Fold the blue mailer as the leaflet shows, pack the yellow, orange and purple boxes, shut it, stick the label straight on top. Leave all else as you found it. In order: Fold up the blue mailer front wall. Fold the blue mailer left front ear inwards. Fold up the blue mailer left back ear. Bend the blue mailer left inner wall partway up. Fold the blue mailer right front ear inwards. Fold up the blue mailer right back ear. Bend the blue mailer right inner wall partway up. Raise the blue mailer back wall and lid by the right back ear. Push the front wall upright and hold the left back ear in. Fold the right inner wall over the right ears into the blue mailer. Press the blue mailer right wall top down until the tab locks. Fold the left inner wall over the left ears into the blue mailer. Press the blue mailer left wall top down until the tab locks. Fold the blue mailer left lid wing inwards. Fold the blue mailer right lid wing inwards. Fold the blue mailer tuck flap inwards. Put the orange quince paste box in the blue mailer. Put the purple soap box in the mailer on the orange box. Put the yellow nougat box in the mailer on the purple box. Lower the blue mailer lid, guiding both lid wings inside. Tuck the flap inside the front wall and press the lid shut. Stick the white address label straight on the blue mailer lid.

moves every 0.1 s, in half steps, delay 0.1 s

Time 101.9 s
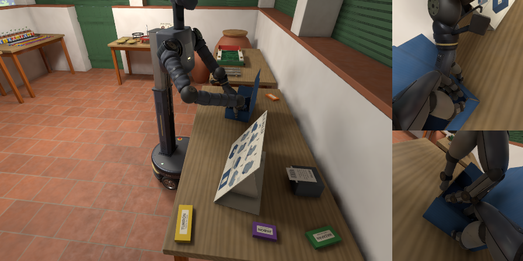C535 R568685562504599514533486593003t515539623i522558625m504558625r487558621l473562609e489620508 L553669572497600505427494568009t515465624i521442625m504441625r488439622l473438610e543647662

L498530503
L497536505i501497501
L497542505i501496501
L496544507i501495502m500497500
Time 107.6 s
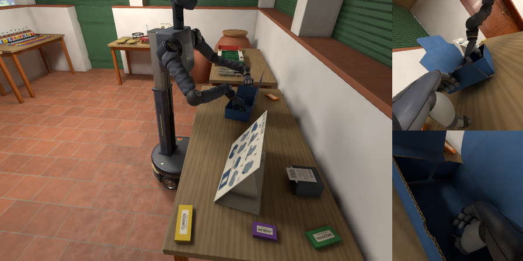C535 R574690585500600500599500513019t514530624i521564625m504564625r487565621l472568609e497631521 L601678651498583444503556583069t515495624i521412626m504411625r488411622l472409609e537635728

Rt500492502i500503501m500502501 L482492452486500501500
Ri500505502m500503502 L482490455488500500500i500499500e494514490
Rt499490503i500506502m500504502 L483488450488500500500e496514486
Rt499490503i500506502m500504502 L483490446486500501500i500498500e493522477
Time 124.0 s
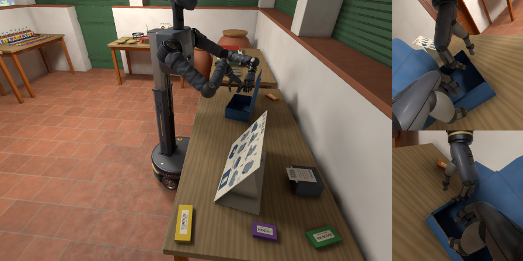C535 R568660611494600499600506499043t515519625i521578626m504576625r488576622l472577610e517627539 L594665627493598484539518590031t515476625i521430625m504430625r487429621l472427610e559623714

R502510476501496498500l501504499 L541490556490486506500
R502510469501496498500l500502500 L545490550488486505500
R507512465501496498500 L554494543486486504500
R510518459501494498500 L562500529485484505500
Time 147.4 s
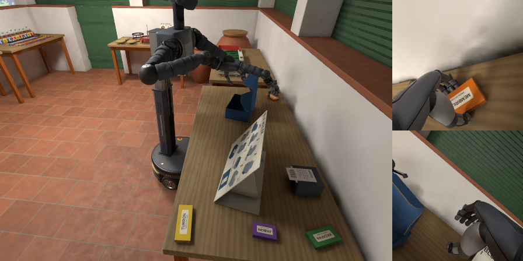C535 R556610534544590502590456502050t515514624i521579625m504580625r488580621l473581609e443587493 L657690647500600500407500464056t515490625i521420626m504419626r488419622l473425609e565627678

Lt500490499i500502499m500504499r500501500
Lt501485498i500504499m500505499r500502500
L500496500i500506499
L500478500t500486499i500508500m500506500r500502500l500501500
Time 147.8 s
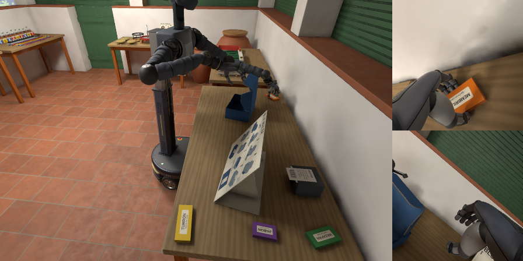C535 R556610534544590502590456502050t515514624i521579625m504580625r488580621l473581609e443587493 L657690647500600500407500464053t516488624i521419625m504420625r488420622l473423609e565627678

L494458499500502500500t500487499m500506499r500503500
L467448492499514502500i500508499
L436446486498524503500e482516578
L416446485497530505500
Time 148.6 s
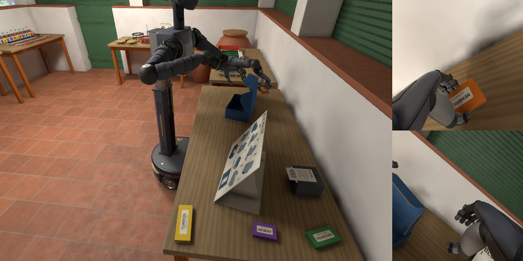C535 R556610534544590502590456502050t515514624i521579625m504580625r488580621l473581609e443587493 L631671643497600500400497493053t516488624i521421625m504421625r487421622l473424609e558631702

L396470492498528503500
L396472488496528502500e473494554
L396476483496530502500e477492547
L397480479499532502500e479496536
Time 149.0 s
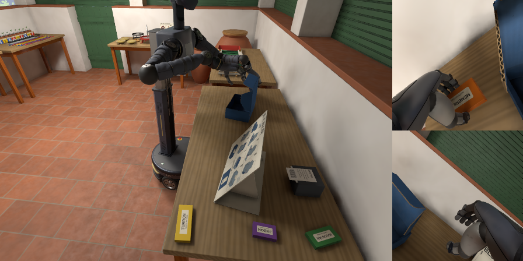C535 R556610534544590502590456502050t515514624i521579625m504580625r488580621l473581609e443587493 L608664641495600498401496515053t516488624i521421625m504421625r487421622l473424609e551632716

L398484473499532502500t499486498e483500525
L403488460497534501500e489504510
L410494447498536499500e494512490
L425498431498536499500e505518468
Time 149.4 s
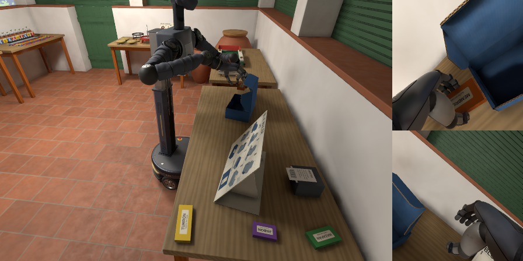C535 R556610534544590502590456502050t515514624i521579625m504580625r488580621l473581609e443587493 L586661634495600499408496540053t515488624i521421625m504421625r487421622l473424609e547632721

L442504417498536499500
L464510407499534497500
L482516399500532496500
L499518395499530497500
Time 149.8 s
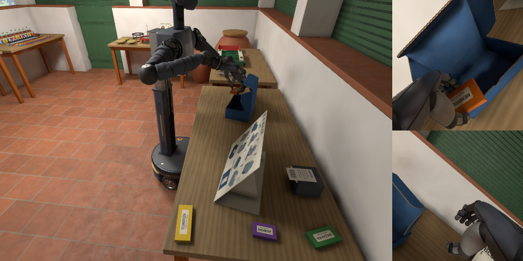C535 R556610534544590502590456502050t515514624i521579625m504580625r488580621l473581609e443587493 L575663615497600499422498563053t515488624i521421625m504421625r487421622l473424609e549637711

L514518397499526497500
L520516410499520497500
L521514429499514497500
L515508458499508497500
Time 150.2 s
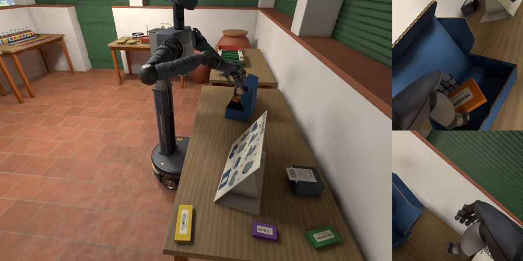C535 R556610534544590502590456502050t515514624i521579625m504580625r488580621l473581609e443587493 L578667594499600500435499576053t515488624i521421625m504421625r487421622l473424609e554639692

hold
hold
hold
hold
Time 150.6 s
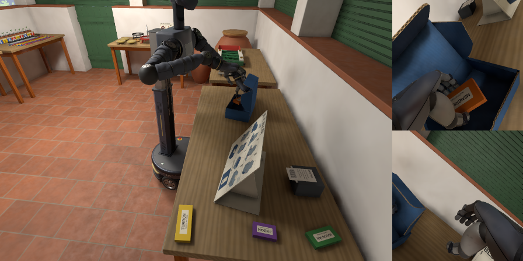C535 R556610534544590502590456502050t515514624i521579625m504580625r488580621l473581609e443587493 L579668591500600500437500577053t515488624i521421625m504421625r487421622l473424609e555639687

hold
hold
L501500503
hold
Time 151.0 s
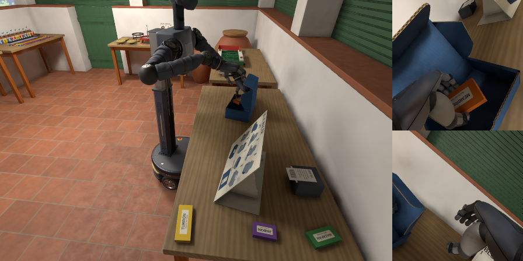C535 R556610534544590502590456502050t515514624i521579625m504580625r488580621l473581609e443587493 L579668591500600500437500577053t515488624i521421625m504421625r487421622l473424609e555639688

L501498503
hold
hold
L500536500
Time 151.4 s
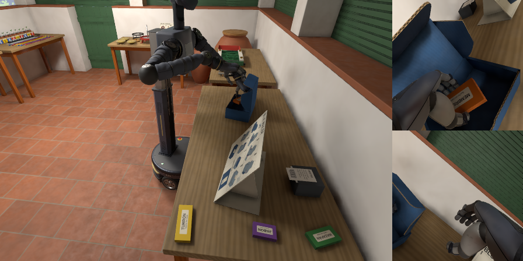C535 R556610534544590502590456502050t515514624i521579625m504580625r488580621l473581609e443587493 L579668591500600500437500577053t515488624i521421625m504421625r487421622l473424609e555639688

L500574500
L499588502e479520508
L502580501
L502556501500500500500
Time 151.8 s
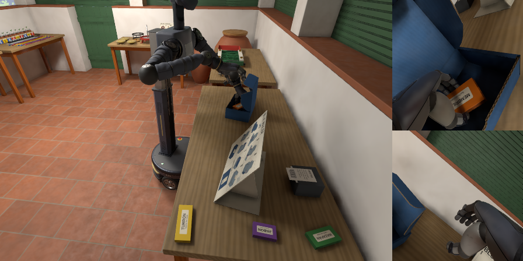C535 R556610534544590502590456502050t515514624i521579625m504580625r488580621l473581609e443587493 L579683591500600500437500577053t515488624i521421625m504421625r487421622l473424609e551642689

L498528499t499489500i500505500m500503500
L500510500t500496500i500502500m500501500r500501500
Lt500501500i500499500m500499500r500499500l500499500
L499500502t500502500i500498500m500498500r500497500l500497500
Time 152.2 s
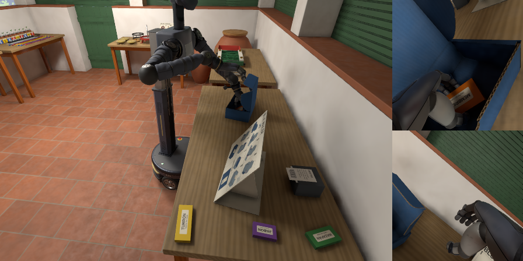C535 R556610534544590502590456502050t515514624i521579625m504580625r488580621l473581609e443587493 L579689591500600500437500577054t515489624i521420625m504420625r487421622l473424609e549644689

Lt500503500i500497500m500497500r500496500l500496500
Lt500504500i500496500m500496500r500496500l500495500
Lt500504500i500494500m500494500r500494500l500492500
Lt500502500
hold
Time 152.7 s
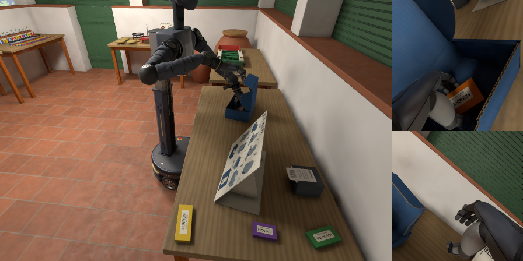C535 R556610534544590502590456502050t515514624i521579625m504580625r488580621l473581609e443587493 L579689591500600500437500577066t515494624i521414625m504414625r487414622l473415609e549644689

hold
L500494500l500500501
L500466500
L500436504l500497500
L495424527496500500500
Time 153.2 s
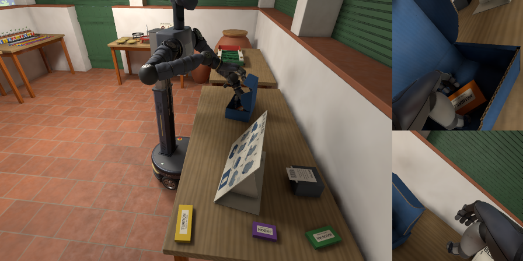C535 R556610534544590502590456502050t515514624i521579625m504580625r488580621l473581609e443587493 L579684591500600500437500577067t515494624i521412625m504412625r487412622l473412610e550644689

L490422552493500500500
L489422563491498499500
L490424564491498499500
L490424564492498498500
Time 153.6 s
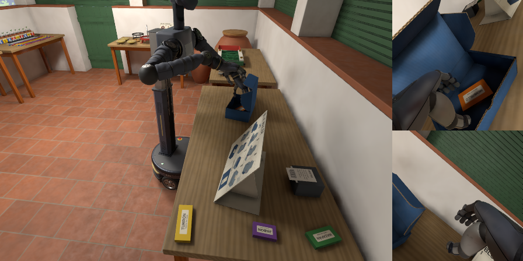C535 R556610534544590502590456502050t515514624i521579625m504580625r488580621l473581609e443587493 L577666602501600494436505577067t515494624i521412625m504412625r487412622l473412609e552639700

L493424563492498498500e502460568
L496424562491498499500
L500424563489496498500
L502424564489496496500
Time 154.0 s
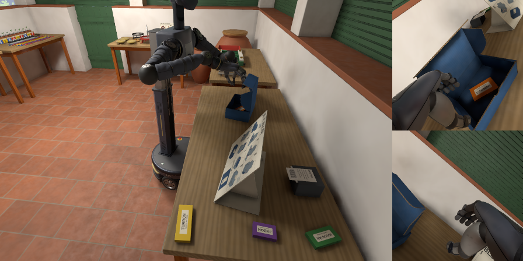C535 R556610534544590502590456502050t515514624i521579625m504580625r488580621l473581609e443587493 L576649616503599487435512575067t515494624i521412625m504412625r487412622l473412609e552631715

L507424564489496496500
L515424562488494493500
L523426560487492490500
L535430555486492487500
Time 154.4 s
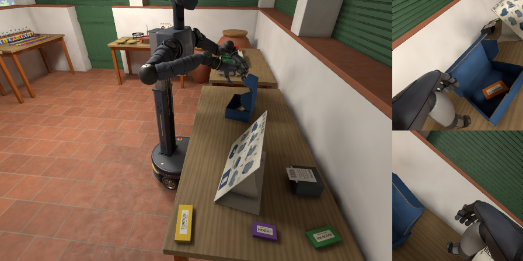C535 R556610534544590502590456502050t515514624i521579625m504580625r488580621l473581609e443587493 L579632630509597478433522570067t515494624i521412625m504412625r487412622l473412609e548620731

L546436552489492484500
L554440550491490481500
L558442548493490480500
L550448541497492482500
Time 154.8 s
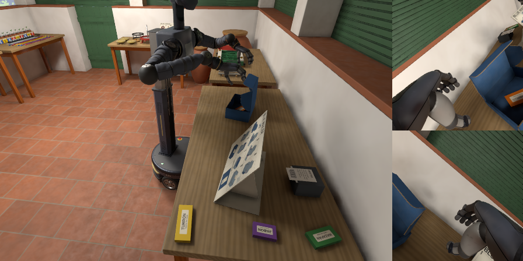C535 R556610534544590502590456502050t515514624i521579625m504580625r488580621l473581609e442587493 L590618641523593471432537563067t515494624i521412625m504412625r487412622l473412609e541607743

L537458531497494485500
L520478517
hold
hold
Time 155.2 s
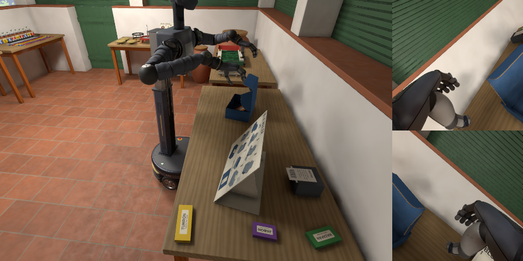C535 R556610534544590502590456502050t515514624i521579625m504580625r488580621l473581609e443587493 L597610647532590470433544560067t515494624i521412625m504412625r487412622l473412609e538601748

L500500500
hold
B500500499
B499500495
B497500487
B495500477
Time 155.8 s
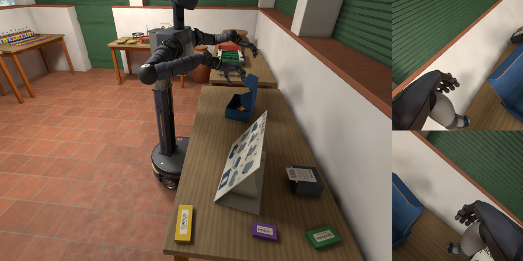C535 R555610533544590501590456502050t515514624i521579625m504580625r488580621l473581609e442587493 L598610645532590470434544561067t515494624i521412625m504412625r487412622l473412609e539601748

R497498498 L498498496 B493500467
B491500459
R497500498 B489500451
B487501444
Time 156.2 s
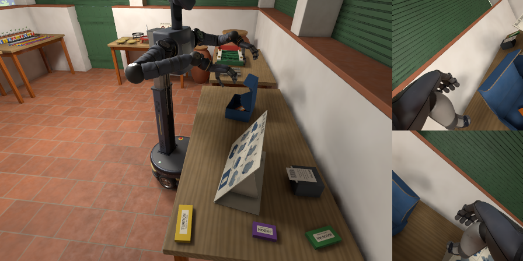C535 R540610524544590497590456492050t515514624i521579625m504580625r488580621l473581609e426587496 L595610631528590467441544568067t515494624i521412625m504412625r487412622l473412609e547601740

B486501437
R497498501 B485501433
L498500499 B484501429
B483501425
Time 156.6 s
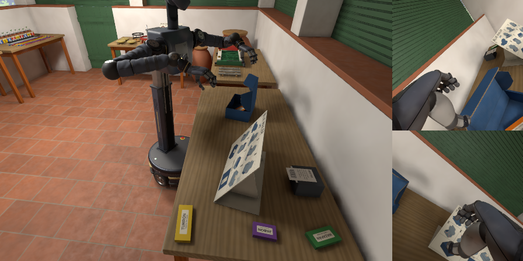C535 R511610513542590488586456474050t515514624i521579625m504580625r488580621l473581609e395587508 L586610607521590462455544578067t515494624i521412625m504412625r487412622l473412609e560601724

B483501422
B483501421
R498500499 B483502421
B483502422
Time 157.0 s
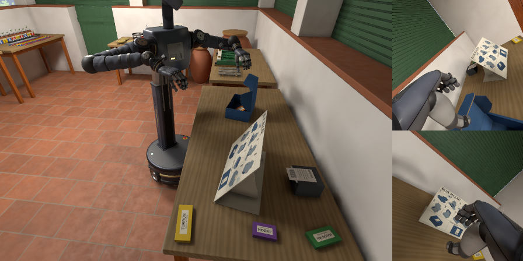C535 R473610508538590478577456454050t515514624i521579625m504580625r488580621l473581609e360587530 L569610581512590458475544587067t515494624i521412625m504412625r487412622l473412609e572602701

B483501425
B483501429
B485501432
B486501437
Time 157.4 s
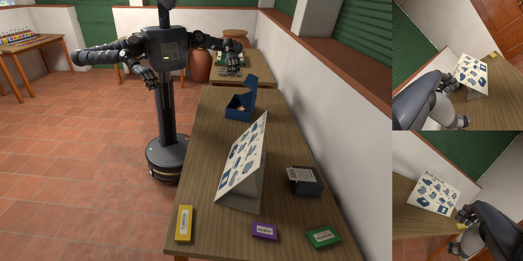C535 R437610512532590470565456438050t515514624i521579625m504580625r488580621l473581609e332587560 L547610561502590456496544590067t515494624i521412625m504412625r487412622l473412609e578602677

R503500499 B487501444
B489501451
B491501459
L502500501 B493501468
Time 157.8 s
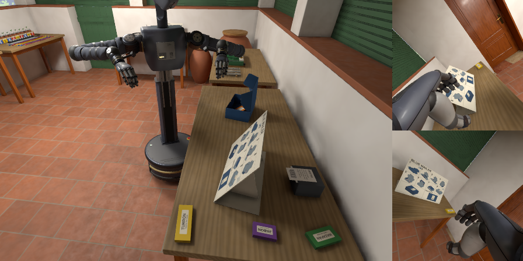C535 R412610519527590465553456428050t515514624i521579625m504580625r488580621l473581609e316587587 L529610549494590457511544589067t515494624i521412625m504412625r487412622l473412609e579602657

R503500499 B495501476
L503500499 B497501485
R504500498 L504500500
B503501499
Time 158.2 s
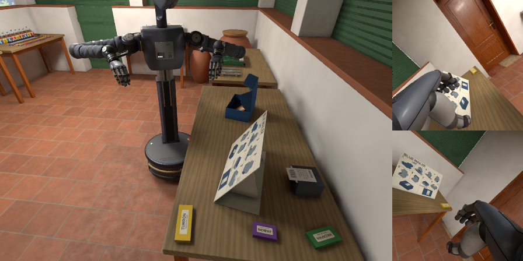C535 R404610523524590463549456424050t515514624i521579625m504580625r488580621l473581609e310587599 L522610546491590457517544588067t515494624i521412625m504412625r487412622l473412609e578601649

R503500499 B509501498
L499502497 B515500495
B520500491
B526500489
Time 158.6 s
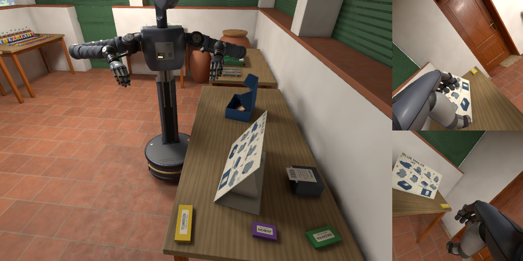C535 R405610519524590463548456424050t515514624i521579625m504580625r488580621l473581609e311587595 L523610541491590457517544588067t515494624i521412625m504412625r487412622l473412609e579601645

B532500488
B537500486
B542500485
B547499484
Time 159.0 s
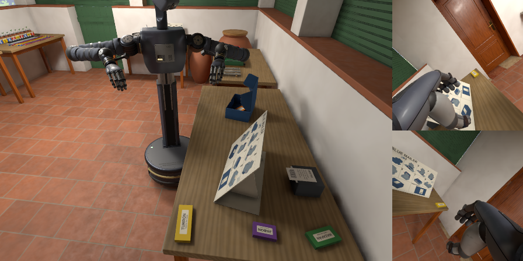C535 R403610505523590462546456423050t515514624i521579625m504580625r488580621l473581609e312587585 L522610524490590457520544588067t515494624i521412625m504412625r487412622l473412609e581601628

B552499482
B555499482
B559499482
B562498480
